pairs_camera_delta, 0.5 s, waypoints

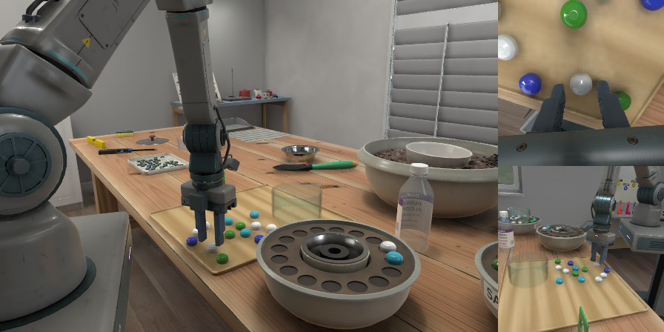R -82 154 798, 3 96 27, 87 11 -48, 34. Camera 398, -2 -96 -27

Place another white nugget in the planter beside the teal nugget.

position x=+0 y=+16 z=+5 rotation rx=-0.1 ry=-0.1 rz=+0.0
